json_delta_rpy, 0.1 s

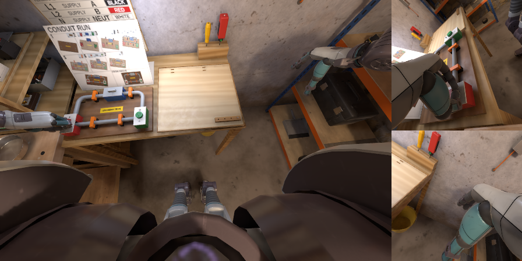R 501 -477 1061, 0 0 -100, 100 1 0, 119, tips 21 -14 152, 30 130 154, 6 130 155. L 377 602 933, 18 3 -98, -32 95 -3, 0, tips 24 -47 134, 28 -69 135, 9 -55 80. Base. Head -3 69. Camera 111 -3 1501, 36 -2 -93, -5 -100 0

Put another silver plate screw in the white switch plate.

{}
